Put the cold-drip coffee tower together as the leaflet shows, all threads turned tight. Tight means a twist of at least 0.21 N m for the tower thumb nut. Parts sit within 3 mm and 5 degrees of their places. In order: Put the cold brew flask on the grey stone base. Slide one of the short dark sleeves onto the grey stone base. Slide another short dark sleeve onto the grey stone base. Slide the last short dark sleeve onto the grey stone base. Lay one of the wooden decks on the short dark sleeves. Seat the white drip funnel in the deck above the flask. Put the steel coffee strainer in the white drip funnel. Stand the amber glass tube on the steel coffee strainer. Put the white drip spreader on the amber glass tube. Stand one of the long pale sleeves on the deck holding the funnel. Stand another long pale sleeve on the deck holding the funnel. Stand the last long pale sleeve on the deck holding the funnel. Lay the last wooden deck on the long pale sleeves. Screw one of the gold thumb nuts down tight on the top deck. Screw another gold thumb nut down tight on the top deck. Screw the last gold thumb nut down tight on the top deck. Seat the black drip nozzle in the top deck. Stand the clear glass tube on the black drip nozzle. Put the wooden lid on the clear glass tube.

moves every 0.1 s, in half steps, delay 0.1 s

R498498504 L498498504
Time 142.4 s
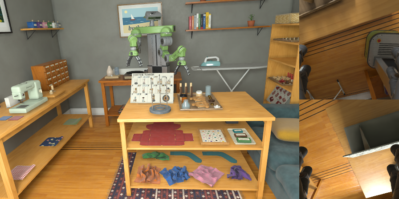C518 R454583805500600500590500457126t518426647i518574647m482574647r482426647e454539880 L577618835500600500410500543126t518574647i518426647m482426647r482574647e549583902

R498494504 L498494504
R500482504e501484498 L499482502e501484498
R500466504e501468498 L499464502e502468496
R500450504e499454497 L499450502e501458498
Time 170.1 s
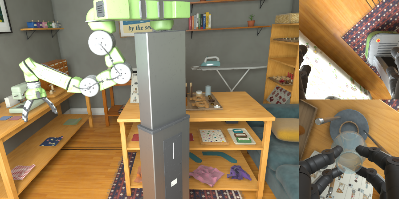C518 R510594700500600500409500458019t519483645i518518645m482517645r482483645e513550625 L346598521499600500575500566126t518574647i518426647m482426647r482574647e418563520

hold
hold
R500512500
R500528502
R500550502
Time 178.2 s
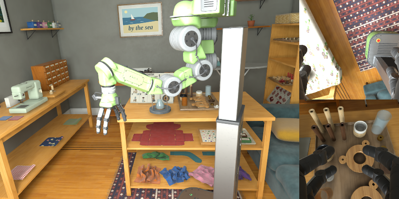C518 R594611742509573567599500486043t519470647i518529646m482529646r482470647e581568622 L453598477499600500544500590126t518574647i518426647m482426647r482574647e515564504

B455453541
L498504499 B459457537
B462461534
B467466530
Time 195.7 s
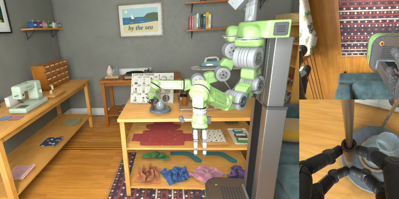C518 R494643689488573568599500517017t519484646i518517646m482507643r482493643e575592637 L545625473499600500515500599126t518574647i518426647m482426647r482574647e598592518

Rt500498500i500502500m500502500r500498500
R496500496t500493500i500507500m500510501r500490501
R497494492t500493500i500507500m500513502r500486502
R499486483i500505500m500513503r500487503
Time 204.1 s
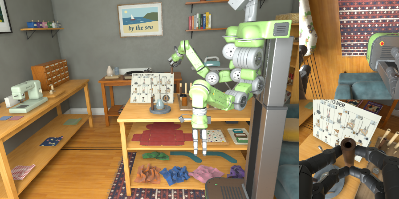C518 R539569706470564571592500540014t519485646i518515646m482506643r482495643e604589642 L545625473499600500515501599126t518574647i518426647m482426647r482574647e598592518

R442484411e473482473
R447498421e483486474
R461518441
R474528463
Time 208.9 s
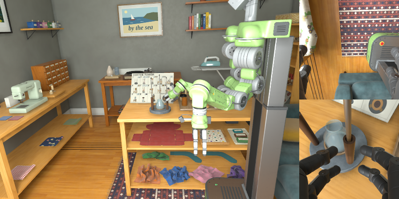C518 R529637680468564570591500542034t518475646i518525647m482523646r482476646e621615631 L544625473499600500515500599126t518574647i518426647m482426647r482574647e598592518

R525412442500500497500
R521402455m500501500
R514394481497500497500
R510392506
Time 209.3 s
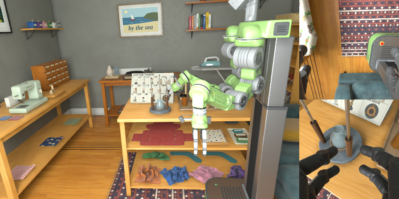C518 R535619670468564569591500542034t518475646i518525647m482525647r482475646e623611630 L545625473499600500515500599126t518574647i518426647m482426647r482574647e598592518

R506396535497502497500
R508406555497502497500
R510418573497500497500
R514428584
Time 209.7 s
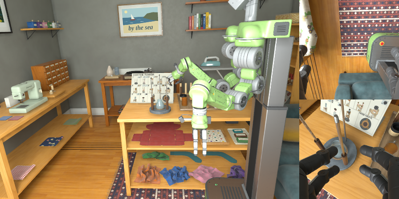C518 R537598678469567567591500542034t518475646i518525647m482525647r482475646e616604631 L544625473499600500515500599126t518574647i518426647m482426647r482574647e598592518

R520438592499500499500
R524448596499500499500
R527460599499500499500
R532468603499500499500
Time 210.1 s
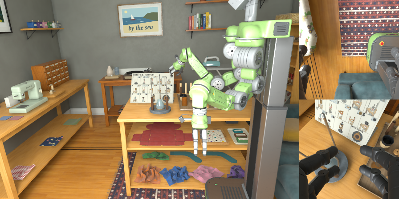C518 R542586698469568566590500543034t518475646i518525647m482525647r482475646e611598636 L545625473499600500515500599126t518574647i518426647m482426647r482574647e598592518

R536478604499500499500
R539486604499500499500
R543496602499500499500
R546504602
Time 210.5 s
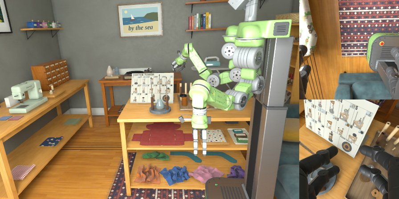C518 R550581719469570564590500543034t518475646i518525647m482525647r482475646e608594646 L544625473499600500515500599126t518574647i518426647m482426647r482574647e598592518

R546512602499500499500
R546518602
R546526599499500499500
R547532598
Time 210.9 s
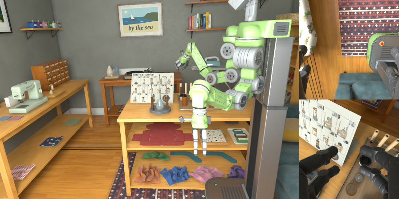C518 R560583741470572563590500544034t518475646i518525647m482525647r482475646e609593656 L545625473499600500515500599126t518574647i518426647m482426647r482574647e598592518

R544540595499500499500
R540546594
R532550587500500500500
R523552579500500500500
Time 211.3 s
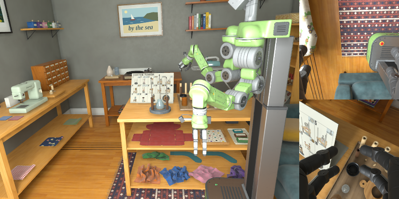C518 R570591761470573562590499544034t518475646i518525647m482525647r482475646e611593666 L545625473499600500515500599126t518574647i518426647m482426647r482574647e598592518

R514548563
R503538545
R499524523
hold
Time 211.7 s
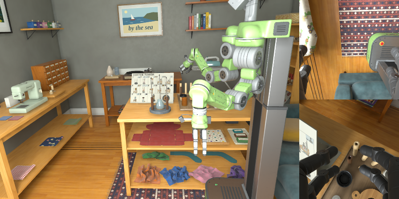C518 R573599773470573561590500544034t518475646i518525647m482525647r482475646e613594672 L545625473499600500515500599126t518574647i518426647m482426647r482574647e598592518

hold
hold
hold
R496504499
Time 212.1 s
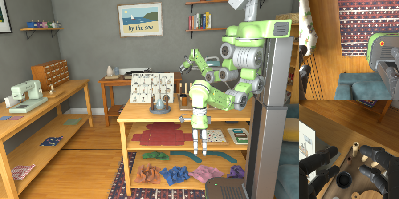C518 R573600773470573562590500544034t518475646i518525647m482525647r482475646e613594673 L544625473499600500515500599126t518574647i518426647m482426647r482574647e598592518

R496504499
hold
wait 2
R497508497e507506504 L497512497e513504509
R497520497e507518504 L497524497e513514509
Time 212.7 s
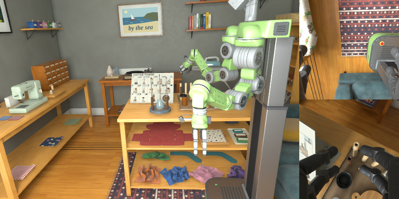C518 R572600773470573562590500544034t518475646i518525647m482525647r482475646e613594673 L544625473499600500515500599126t518574647i518426647m482426647r482574647e598592518

R496534499e506532505 L497536497e513528509
R496544499e507542507 L497548497e513538509
R496556499e509550502 L497558497e513548509
R497562497e510554501 L497568497e513556509
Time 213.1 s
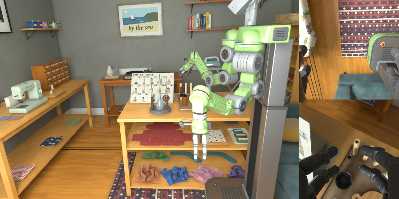C518 R572607773470573562590500544034t518475646i518525647m482525647r482475646e613600673 L545633473499600500515500599126t518574647i518426647m482426647r482574647e598598518

R499556499e509550502 L496560496e513550509
R499548499e507544504 L496552496e512542508
R499544499e507542504 L497548497e512540508
R497546497e507542504 L499550499e513542509
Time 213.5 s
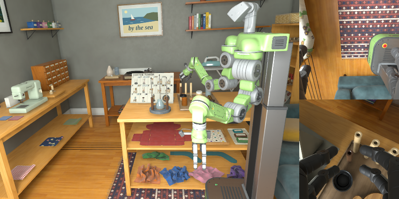C518 R572618773470573562590500544034t518475646i518525647m482525647r482475646e613611672 L544644473499600500515500599126t518574647i518426647m482426647r482574647e598609518

R497546497e507542504 L496548499e512540508
R496544499e507542504 L496546499e512538508
R496546499e507542504 L497548497e512540508
R499544499e506542505 L497548497e512538508
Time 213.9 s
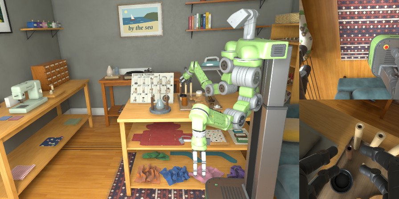C518 R572628773470573562590500544034t518475646i518525647m482525647r482475646e613620672 L544653473499600500515500599126t518574647i518426647m482426647r482574647e598618518

R499544499e507542504 L497548497e512538508
R499542499e506540505 L497546497e512536508
R497542497e506540505 L497544497e512536508
R497534497e505536507 L497538497e510530506
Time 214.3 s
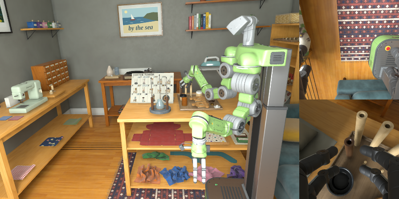C518 R572636773470573562590500544034t518475646i518525647m482525647r482475646e613629672 L544662473499600500515500599126t518574647i518426647m482426647r482574647e598627518

R497524497e506526508 L497528497e510522506
hold
hold
hold
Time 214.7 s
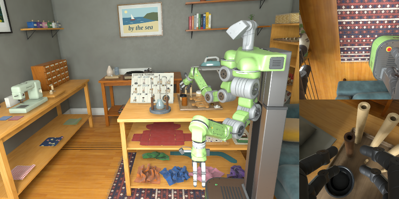C518 R572640773470573562590500544034t518475646i518525647m482525647r482475646e613635673 L544665473499600500515500599126t518574647i518426647m482426647r482574647e598632518

hold
hold
R491518513
R486532528
R482540532
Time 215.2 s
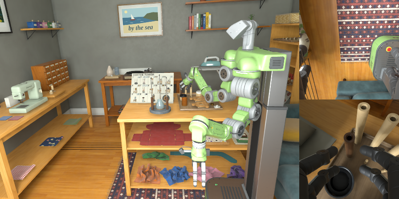C518 R572641774470573562590500544034t518475646i518525647m482525647r482475646e613634673 L544665473499600500515500599126t518574647i518426647m482426647r482574647e598632518

R485534526500500500500
R490522515
hold
hold
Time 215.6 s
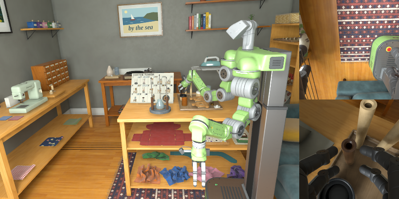C518 R569647780470573561590500544034t518475646i518525647m482525647r482475646e611634676 L544665473499600500515500599126t518574647i518426647m482426647r482574647e598632518

hold
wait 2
R499500499
R500500500
hold
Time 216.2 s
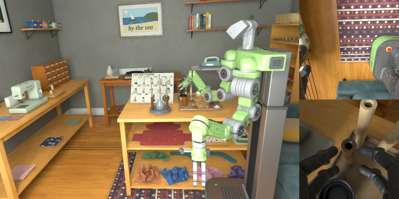C518 R569647780470573561590500544034t518475646i518525647m482525647r482475646e612635676 L544665473499600500515500599126t518574647i518426647m482426647r482574647e598632518

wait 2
Rt500505500i500495500m500494500r500504500
Rt500510500i500489500m500489500r500510500
Rt500511500i500488500m500488500r500511500
Rt500509500i500493500m500495500r500511500
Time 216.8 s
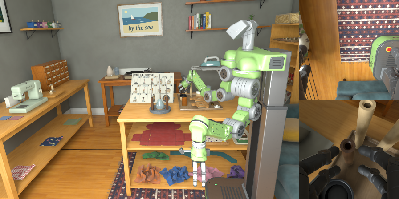C518 R570647780470573561590500544025t518480646i518521647m482521647r482478646e612635676 L544665473499600500515500599126t518574647i518426647m482426647r482574647e598632518

Rt500499500i500499500m500495500r500504500
Rt500501500i500497499m500499500
Rt500506498i500488496m500491497r500506498
Rt500513495i500481493m500484493r500514494
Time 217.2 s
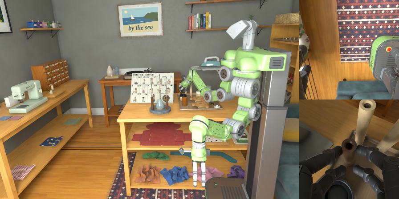C518 R570647780470573561590500544018t518483647i518517647m482513647r482487646e612635676 L544665473499600500515500599126t518574647i518426647m482426647r482574647e598632518

Rt500517493i500477489m500480490r500519491
Rm500486493r500514493
R497492497t500517493i500477490m500487494
R499478499i500477490r500513494
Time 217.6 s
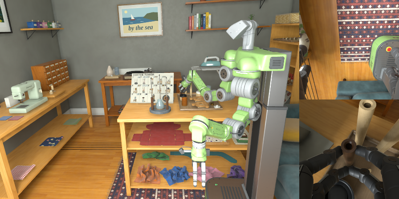C518 R570647780470573561590500544014t518485647i518515647m482505643r482494644e612635676 L544665473499600500515500599126t518574647i518426647m482426647r482574647e598632518

R499458499
R499442499
R491426489
R480412471
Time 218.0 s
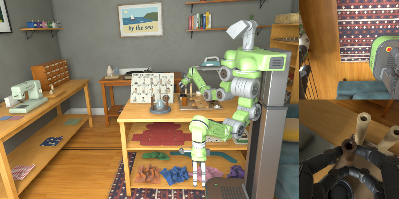C518 R570639780470573561590500544014t518486647i518515647m482505644r482494644e611631678 L544665473499600500515500599126t518574647i518426647m482426647r482574647e598632518

R472400456
R473398449
R473398446
R470398447
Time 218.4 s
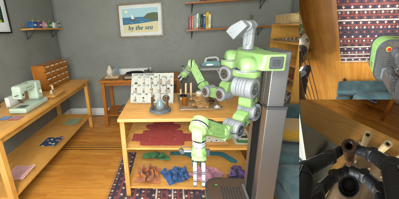C518 R566620773470573562590500544014t518486647i518515647m482505644r482494644e607623679 L544665473499600500515500599126t518574647i518426647m482426647r482574647e598632518

R464402444497494500500
R457406440499482499500
R449414436500470500500
R442422435500460500500
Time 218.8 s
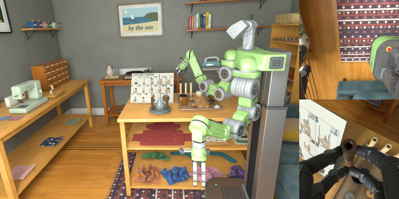C518 R559599761467573560587500549014t518486647i518515647m482505644r482494644e602612679 L544665473499600500515500599126t518574647i518426647m482426647r482574647e598632518

R436430433500454500500
R432434429499452499500
R429440426500450500500
R427446425499450501500
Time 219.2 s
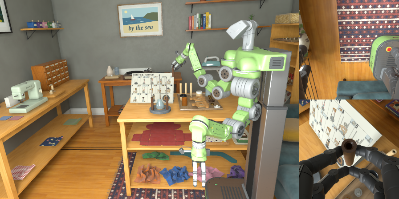C518 R546584747451573547569499572014t518486647i518515647m482505644r482494644e599601678 L544665473499600500515500599126t518574647i518426647m482426647r482574647e598632518

R423454424499454501500
R420458424499458501500
R420464424500468500500
R425470428500484500500
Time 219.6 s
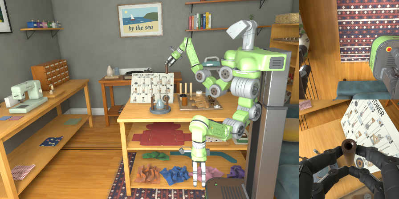C518 R531573731438573529542500591014t518486647i518515647m482505644r482494644e594591677 L544665473499600500515500599126t518574647i518426647m482426647r482574647e598632518

R435482437
R449496449
R467504468
R484504485
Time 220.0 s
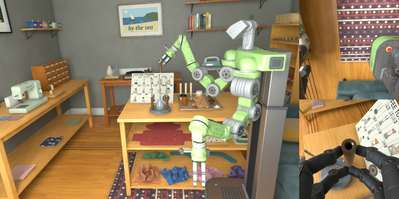C518 R518569718437573524536500593014t518486647i518515647m482505644r482494644e586587672 L544666473499600500515500599126t518574647i518426647m482426647r482574647e598632518

R494502498
hold
hold
R496508499
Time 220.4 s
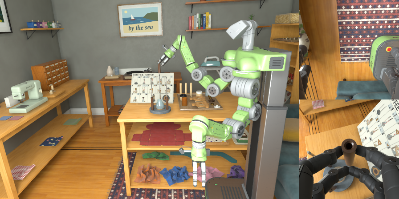C518 R516569717436573524536500593014t518486647i518515647m482505644r482494644e585588671 L544665473499600500515500599126t518574647i518426647m482426647r482574647e598632518

R493514499
R494522500
R496528499
R496538499
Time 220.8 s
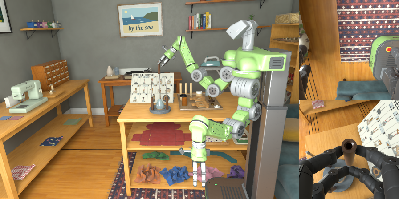C518 R516571717436573524536500593014t518486647i518515647m482505644r482494644e585589671 L544665473499600500515500599126t518574647i518426647m482426647r482574647e598632518

R496548499
R496570499
R497590497
R497602497
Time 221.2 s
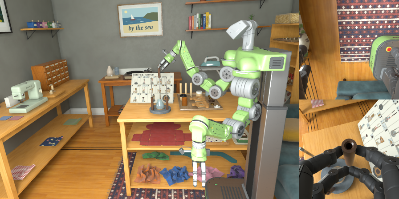C518 R516581717436573524536500593014t518486647i518515647m482505644r482494644e587598670 L544665473499600500515500599126t518574647i518426647m482426647r482574647e598632518

R497602500
R497602500
R496604499
R496606499
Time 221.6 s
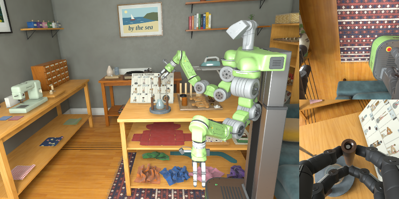C518 R516601717436573524536500593014t518486647i518515647m482505644r482494644e591614666 L544665473499600500515500599126t518574647i518426647m482426647r482574647e598632518

R496604499
R499604499
R499602499
R499596499
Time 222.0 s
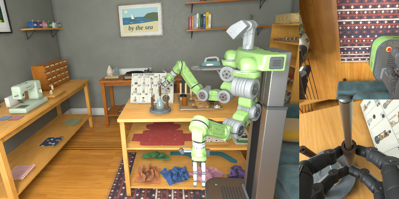C518 R516622717436573524536500593014t518486647i518515647m482505644r482494644e596628662 L544665473499600500515500599126t518574647i518426647m482426647r482574647e598632518

R496584499
R497566497
R497548497
R499528499
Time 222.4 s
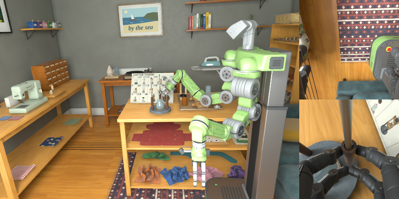C518 R516639717436573524536500593014t518486647i518515647m482505644r482494644e601636657 L544665473499600500515500599126t518574647i518426647m482426647r482574647e598632518

hold
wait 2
Rt500508497i500488496m500493497r500507497
R496502499500498500500t500499500i500499500m500499500r500501500
Ri500501500m500501500r500499500
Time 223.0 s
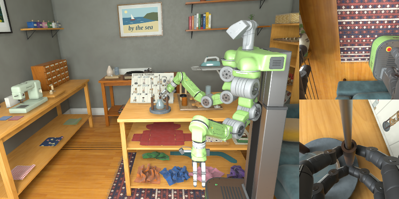C518 R516642717436573524535500594015t518485647i518516647m482505644r482493644e602638657 L544665473499600500515500599126t518574647i518426647m482426647r482574647e598632518

R497504500500500500500t500499500i500501500m500502500r500498500
Rt500499500i500502500m500502500
R499502499t500498500i500502500m500503500r500498500
R508490494t500491499i500508499m500512501r500489501
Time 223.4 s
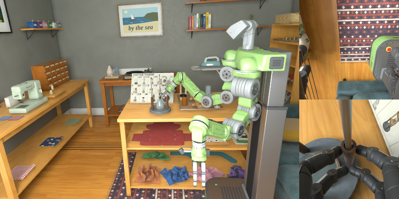C518 R516642717436573524535500594019t518483647i518518648m482507644r482491644e602638657 L544665473499600500515500599126t518574647i518426647m482426647r482574647e598632518

R518478492t501491500m500515502r500486502
R525472487t501494500m500514502r500487502
R523470489r500492501
R515482492m500505501
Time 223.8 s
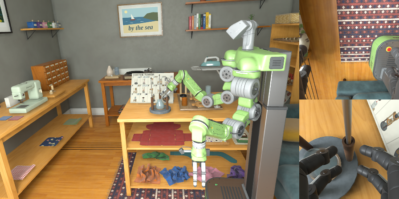C518 R520638715436573524535500594034t519475647i518525647m482522646r482478646e603637656 L544665473499600500515500599126t518574647i518426647m482426647r482574647e598632518

Rr500498500
hold
Rr500499500
hold
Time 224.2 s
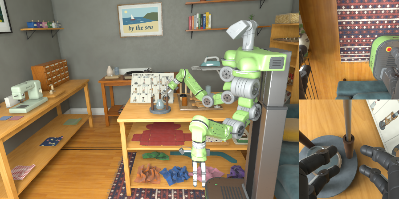C518 R522636715436573524535500594035t519474647i518525647m482525647r482476646e604637656 L544665473499600500515500599126t518574647i518426647m482426647r482574647e598632518

R499496499 L499498499
R499486499e508482499 L499488499e512478508
R497474500e508468499 L497476497e510466506
R497464500e508458499 L497466497e510456506
R497456497e507452501 L497458497e510448506
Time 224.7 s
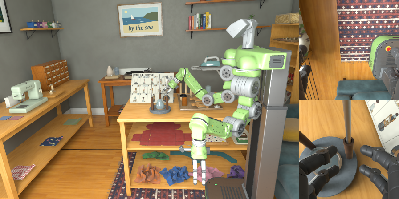C518 R522632715436573524535500594035t519474647i518525647m482525647r482475646e604633656 L544662473499600500515500599126t518574647i518426647m482426647r482574647e598628518

R497444497e506446502 L497448497e510440506
R497440497e504444504 L497442497e510436506
R497448500e506448502 L497450497e510442506
R497454500e506452502 L497454497e512446508
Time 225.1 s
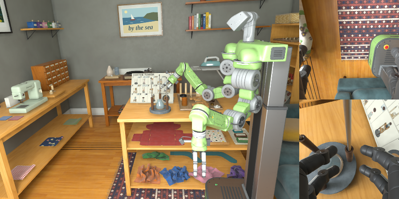C518 R522621715436573524535500594035t519474647i518525647m482525647r482475646e603623656 L544651473499600500515500599126t518574647i518426647m482426647r482574647e598617518

R497456497e507454501 L497458497e512448508
R497456497e507454501 L497458497e512448508
R497458497e508454499 L497460497e512450508
R497458500e507454501 L497460497e512450508
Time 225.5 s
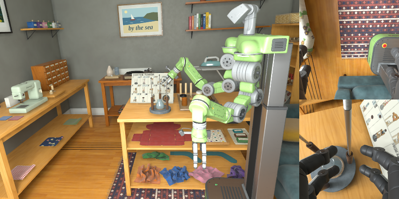C518 R522611715436573524535500594035t519474647i518525647m482525647r482475646e603613656 L545641473499600500515500599126t518574647i518426647m482426647r482574647e598607518

R497454500e507452501 L497458497e512448508
R497456500e507454501 L497458497e512450508
R497458497e507456501 L496460499e512452508
R497460497e507458501 L496462499e512452508
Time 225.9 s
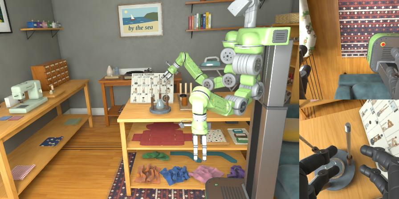C518 R522601715436573524535500594035t519474647i518525647m482525647r482475646e603603656 L545631473499600500515500599126t518574647i518426647m482426647r482574647e598598518

R496460499e508458499 L497464497e512454508
R496462499e508458499 L497464497e512454508
R497462497e508458499 L496464496e512456508
R499468499e511464499 L497470497e512462508
